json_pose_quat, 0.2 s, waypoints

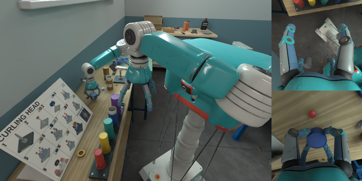R 462 -550 40, 0 0 -100, -96 29 0, 45, tips 0 -29 122, 30 0 122, 0 29 123, -30 0 122. L 418 -23 356, 0 0 -100, -1 -100 0, 126, tips 0 73 123, 73 0 123, 0 -73 123, -73 0 123. Base. Camera 643 312 663, -44 -69 -57, -85 53 2
{"right": {"position": [0.462, -0.550, 0.040], "rotation": [0.001, -0.594, 0.805, 0.002], "gripper": 0.045, "thumb": [0.000, -0.029, 0.122], "index": [0.030, 0.000, 0.122], "middle": [0.000, 0.029, 0.123], "ring": [-0.030, 0.000, 0.122]}, "left": {"position": [0.418, -0.023, 0.356], "rotation": [0.001, -1.000, 0.003, 0.001], "gripper": 0.126, "thumb": [0.000, 0.073, 0.123], "index": [0.073, 0.000, 0.123], "middle": [0.000, -0.073, 0.123], "ring": [-0.073, 0.000, 0.123]}, "base": [0.000, 0.000, 0.000]}

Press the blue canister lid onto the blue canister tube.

{"right": {"position": [0.461, -0.544, 0.080], "rotation": [0.000, -0.599, 0.800, 0.002], "gripper": 0.030, "thumb": [0.000, -0.017, 0.117], "index": [0.011, 0.000, 0.115], "middle": [0.000, 0.010, 0.114], "ring": [-0.010, 0.000, 0.115]}}
